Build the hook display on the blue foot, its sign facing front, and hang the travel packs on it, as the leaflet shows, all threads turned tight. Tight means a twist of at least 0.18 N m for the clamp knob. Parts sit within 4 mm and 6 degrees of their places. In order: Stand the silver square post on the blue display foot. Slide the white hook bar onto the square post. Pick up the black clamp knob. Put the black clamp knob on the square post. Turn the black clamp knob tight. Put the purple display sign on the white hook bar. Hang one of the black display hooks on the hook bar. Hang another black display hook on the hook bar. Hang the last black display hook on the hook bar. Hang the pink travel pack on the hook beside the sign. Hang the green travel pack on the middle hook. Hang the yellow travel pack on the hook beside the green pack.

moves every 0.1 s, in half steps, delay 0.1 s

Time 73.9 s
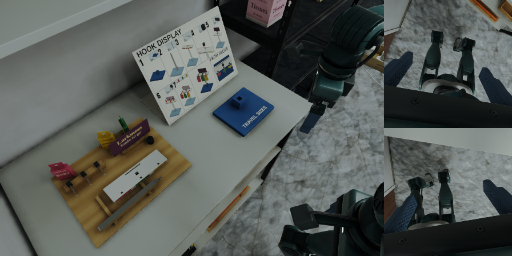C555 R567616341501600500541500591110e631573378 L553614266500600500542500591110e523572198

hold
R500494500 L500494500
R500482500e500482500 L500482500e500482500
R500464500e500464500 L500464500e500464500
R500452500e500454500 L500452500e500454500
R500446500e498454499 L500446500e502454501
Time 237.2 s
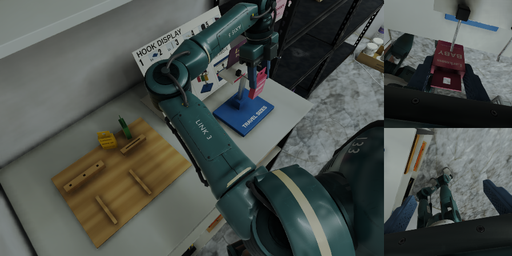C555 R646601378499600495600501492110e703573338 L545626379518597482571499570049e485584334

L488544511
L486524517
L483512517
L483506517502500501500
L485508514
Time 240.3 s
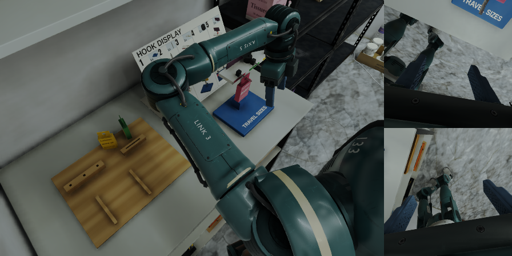C555 R647601378499600495600501492110e703573338 L557628366518598489555499584070e484582332

L473508464502468504500
L439512482499468504500
L412514498499470504500
L394516509500472506500
L392514515500476506500
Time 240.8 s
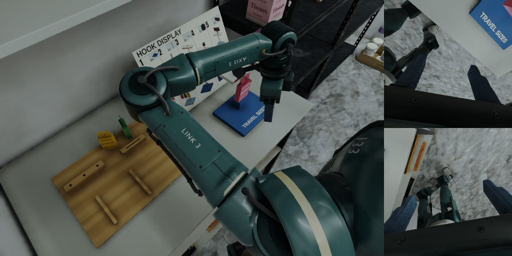C555 R646601378499600495600501492110e703574338 L548630358516599495529500596070e474582324

L391514519499476504500e452504440
L390514521499476504500e457506442
L388514520500478506500
L388514520500478506500
L391514519500476506500
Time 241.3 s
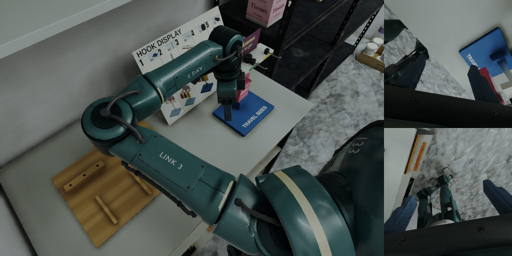C555 R646601378499600495600501492110e703573338 L519634362513599498507501600070e461585308

L391514519500476506500
L388514520500476506500
L388514520499478504500
L391514519499478504500
L391514519500476506500e495500488
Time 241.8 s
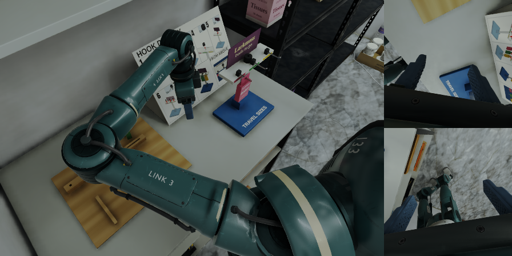C555 R646601378499600495600501492110e703573338 L490638367510600500486501599070e456588298

L391514519500476506500
L390512521500476506500
L391514519500478506500
L391514519500478506500
L392514518500478506500
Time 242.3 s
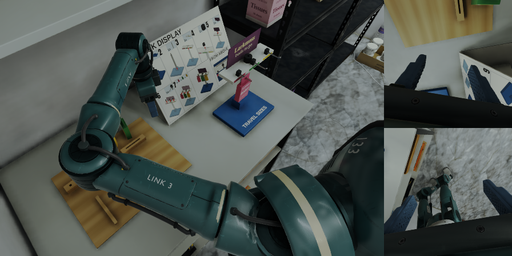C555 R646601378499600495600501492110e703574338 L461641372506600501465501594070e455589296

L394516519500478506500
L405528518500480506500
L426546515500484506500
L452556509500490506500
L476552506
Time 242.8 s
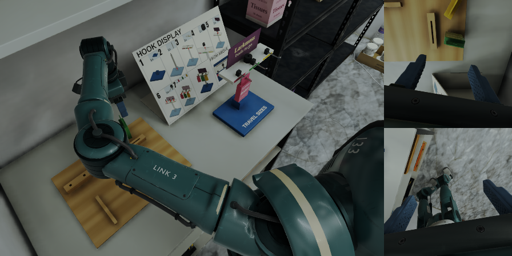C555 R646601378499600495600501492110e703574338 L436648376502600502449499586070e458592304

L492536503502498501500
L499518502
hold
hold
hold
